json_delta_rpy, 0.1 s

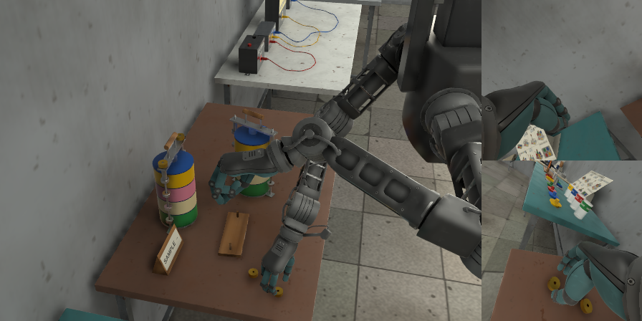R 409 249 43, 0 -1 -100, 64 77 -1, 40, tips 15 19 124, 24 75 125, 6 75 125, -10 40 66. L 533 408 473, 40 13 -91, -91 -3 -40, 0, tips 16 -43 124, 24 -48 125, 8 -49 125, -10 -40 64. Base. Camera 430 1193 1125, 7 -81 -58, -100 -8 -1

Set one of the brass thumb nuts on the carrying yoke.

{"right": {"position": {"x": 0.0, "y": 0.1, "z": -2.7}}, "left": {"thumb": {"thumb_x": -1.3, "thumb_y": 10.8, "thumb_z": 4.0}, "index": {"index_x": 1.4, "index_y": -4.8, "index_z": 1.9}, "middle": {"middle_x": 0.9, "middle_y": -5.6, "middle_z": 3.2}}}
